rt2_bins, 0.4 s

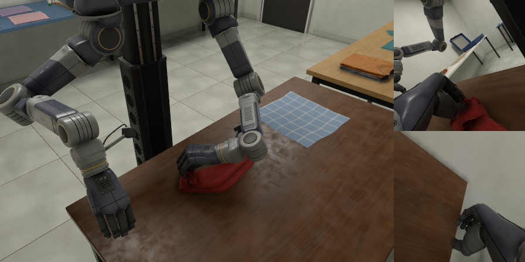R 465 -382 253, 0 0 -100, 100 0 0, 28, tips 15 25 124, 21 69 125, 4 68 125, -12 69 122, -28 71 109. L 344 -123 182, -35 -36 -86, 60 62 -51, 0, tips 14 -37 124, 21 -52 126, 4 -50 126, -13 -47 122, -28 -49 109. Base. Camera 927 -499 835, -65 47 -59, 60 80 -1

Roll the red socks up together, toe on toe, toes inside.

0 128 128 128 128 128 128 179 128 128 128 128 128 128 128 128 128 128 128 128 128 128 128 131 132 113 112 144 128 255 128 128 128 128 128 128 128 129 128 128 128 128 128 128 128 128 128 128
